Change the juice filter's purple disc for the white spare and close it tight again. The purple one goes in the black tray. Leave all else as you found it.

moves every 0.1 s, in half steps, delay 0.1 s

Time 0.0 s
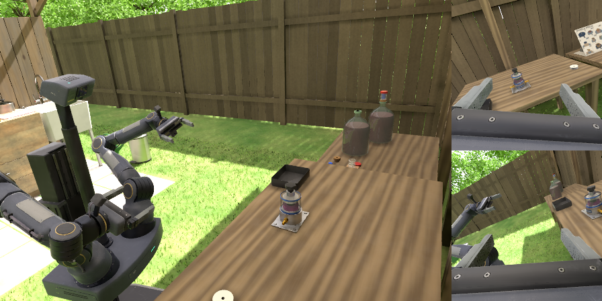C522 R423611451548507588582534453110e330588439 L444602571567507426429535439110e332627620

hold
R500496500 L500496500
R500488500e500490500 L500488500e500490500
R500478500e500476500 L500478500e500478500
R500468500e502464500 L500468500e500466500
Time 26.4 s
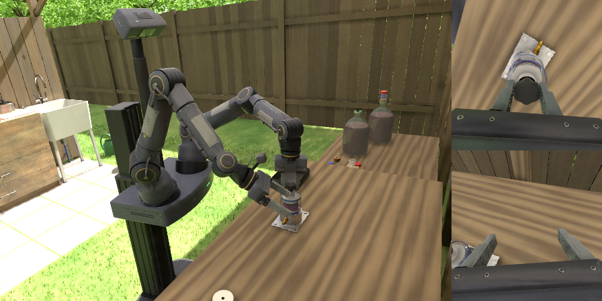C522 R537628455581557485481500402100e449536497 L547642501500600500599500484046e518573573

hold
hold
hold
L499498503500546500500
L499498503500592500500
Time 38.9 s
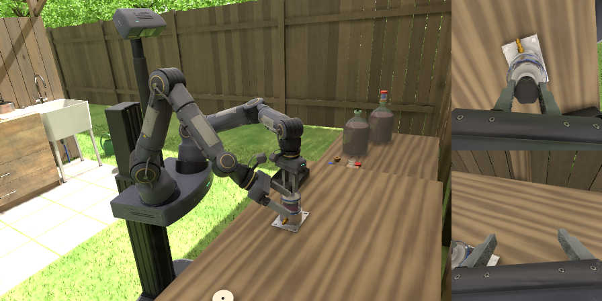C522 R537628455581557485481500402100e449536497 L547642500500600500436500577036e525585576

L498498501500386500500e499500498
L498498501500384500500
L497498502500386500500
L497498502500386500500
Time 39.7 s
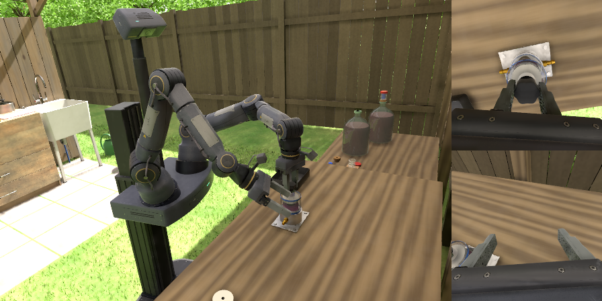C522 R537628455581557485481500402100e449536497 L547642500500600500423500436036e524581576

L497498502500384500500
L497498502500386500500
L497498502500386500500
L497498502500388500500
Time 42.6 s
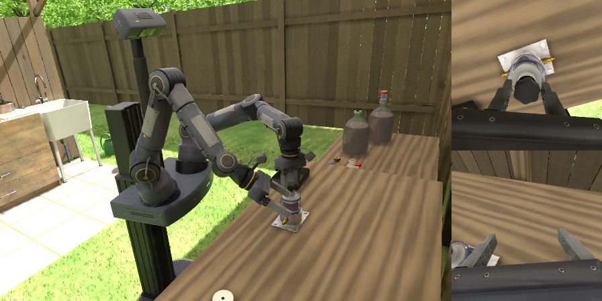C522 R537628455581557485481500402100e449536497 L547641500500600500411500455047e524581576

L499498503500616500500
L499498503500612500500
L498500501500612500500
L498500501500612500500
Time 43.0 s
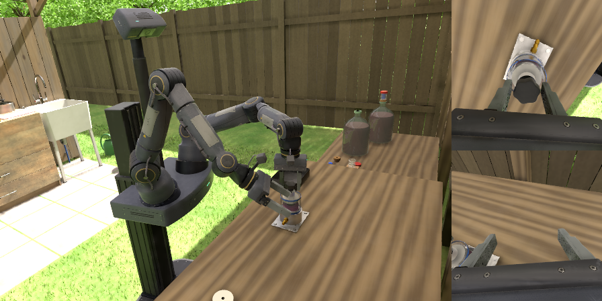C522 R537628455581557485481500402100e449536497 L547641500500600500407500537047e525584576

L497498502500614500500
L498498501500614500500
L498498501500614500500
L498498501500614500500
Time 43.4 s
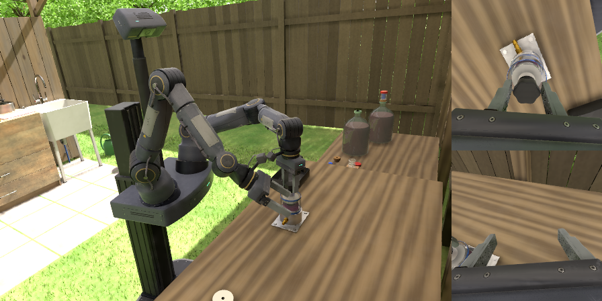C522 R537628455581557485481500402100e449536497 L547641500500600500465500594047e526586576

L499498503500614500500
L498500504500606500500
L499500503500566500500
L498498501500524500500
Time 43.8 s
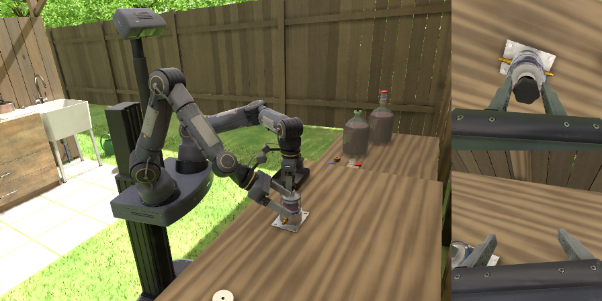C522 R537628455581557485481500402100e449536497 L547642501500600500541500591047e526588576

hold
L497498502500500500481
hold
hold
hold
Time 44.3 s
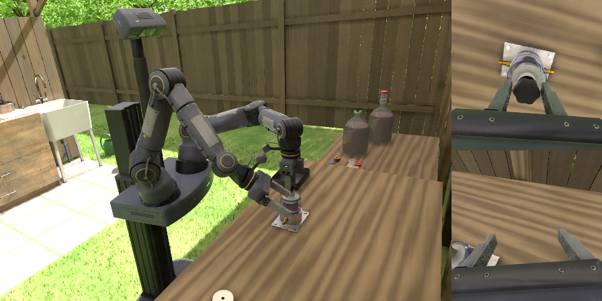C522 R537628455581557485481500402100e449536497 L547641501500600500546500589047e526588576

hold
hold
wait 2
L498498501500454500500
L498498501500406500500
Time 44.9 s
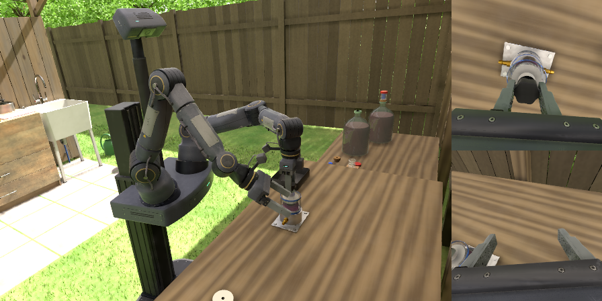C522 R537628455581557485481500402100e449536497 L547641501500600500545500589036e526588576

L498498501500386500500
L498498501500388500500
L499498503500386500500e499498498
L499498503500386500500
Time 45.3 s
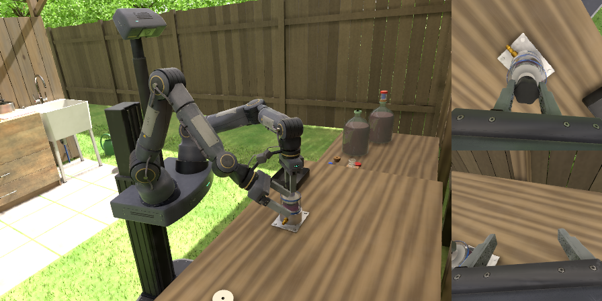C522 R537628455581557485481500402100e449536497 L547641500500600500473500596036e526586576

L499498503500386500500
L499498503500386500500
L499498503502386499500
L498498504500384500500
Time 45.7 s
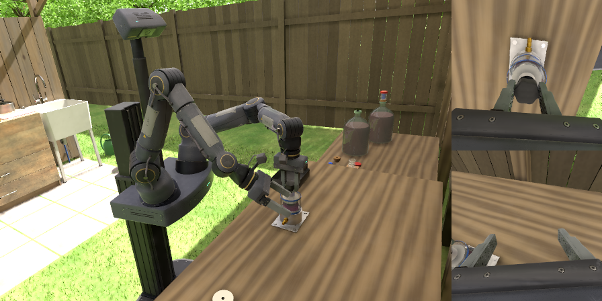C522 R537628455581557485481500402100e449536497 L547641500500600500411500545036e525584576

L498498504500386500500
L498498504500386500500
L498498504500388500500
L497498502501388502500
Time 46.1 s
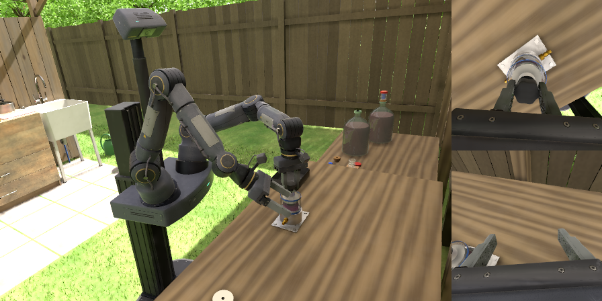C522 R537628455581557485481500402100e449536497 L547641500500600500407500463036e524582576

L497498502501388502500
L497498502500388500500
L497498502500386500500
L497498502500386500500
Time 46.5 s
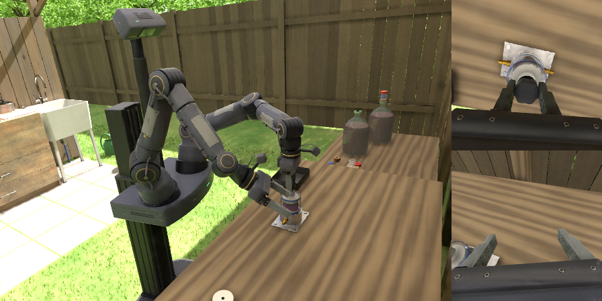C522 R537628455581557485481500402100e449536497 L547641500500600500465500406036e522579575

L497498502500384500500
L497498502500386500500
L497498502500386500500
L497498502500384500500
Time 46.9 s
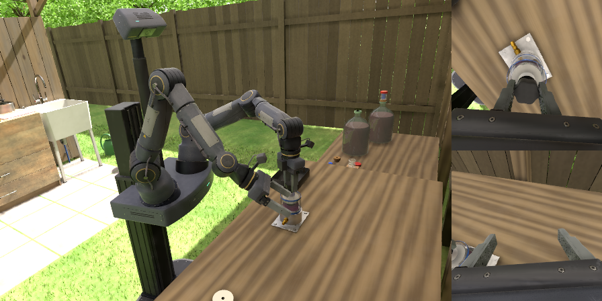C522 R537628455581557485481500402100e449536497 L547641501500600500546500411036e521576574

L497498502500386500500
L497498502500396500500
L498496501500434500500
L498492501
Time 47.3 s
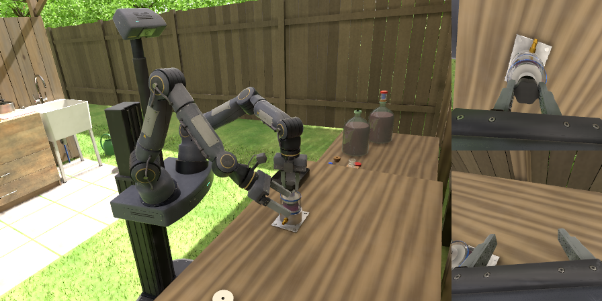C522 R537628455581557485481500402100e449536497 L547641501500600500596500473036e519573573

hold
hold
hold
L498482501
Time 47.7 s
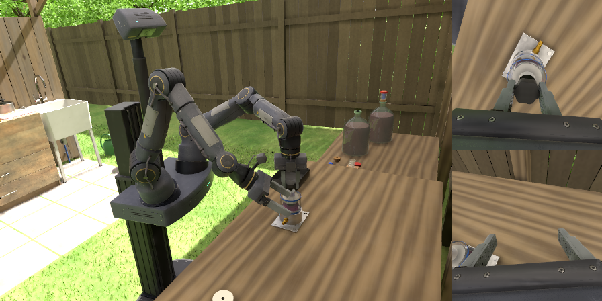C522 R537628455581557485481500402100e449536497 L547640501500600500599500484036e518572573

L498468504
L495466518
R497500507 L492480534500506500500
R497504521500494500500 L487504552500540500500e518490555
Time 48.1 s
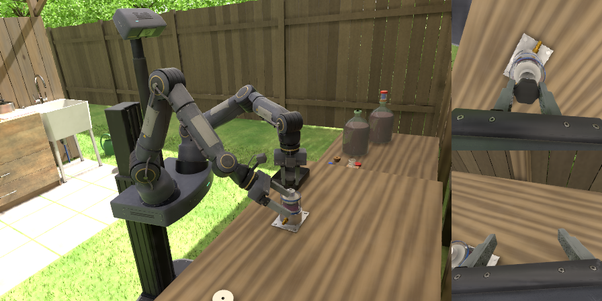C522 R537628455581557485481500402100e449536497 L546636502500600500599500483036e517570574

R496508541500486500500 L485528563500576500500
R493514562500476500500 L485540570500594500500
R491518580500470500500 L481542573499600503500
R490520589500468500500 L480542571501600502500
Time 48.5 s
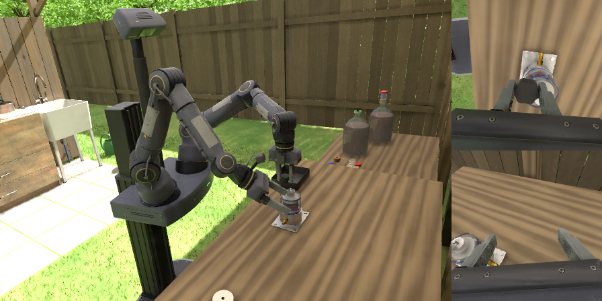C522 R536630463582557493491500400100e449536497 L544640514500600500580500441036e522568588

R490522593500464500500 L481542568500598500500
R490524593500464500500 L482544570500600500500
R492526589500466500500e525512512 L482542570500598500500
R496532584500468500500e538518518 L481546568500600500500
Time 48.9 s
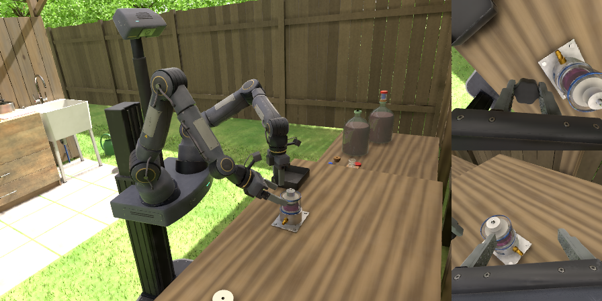C522 R534635482581557513516500401100e451536498 L540650529500600500519500402036e525570603

R501538574500474500500 L483548562500598500500
R509536547502484499500 L487554542500600500500e517542539
R515530519 L491556523500592500500e521550520
R509518503 L494546506500556500500
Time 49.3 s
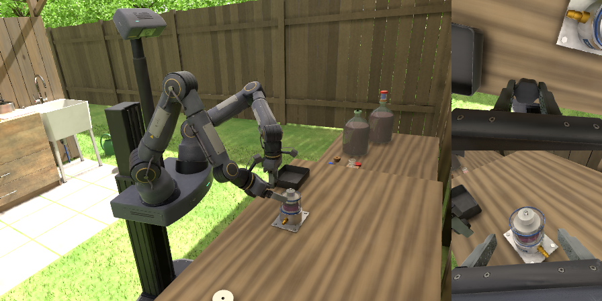C522 R535643497577557528534500406100e459541501 L537661542500600500448500415036e527576615

L497532502500522500500
hold
L498502501
hold
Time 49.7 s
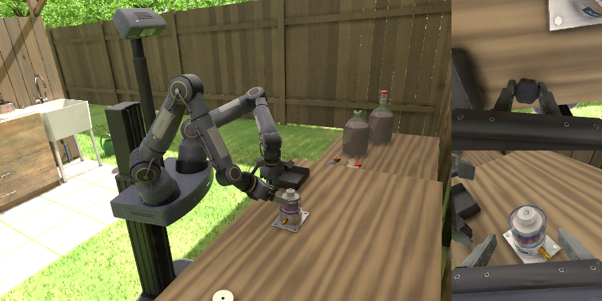C522 R537646497577557529535500406100e462543501 L536668542500600500428500431036e530582615

hold
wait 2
R497498499 L498498497
hold
hold
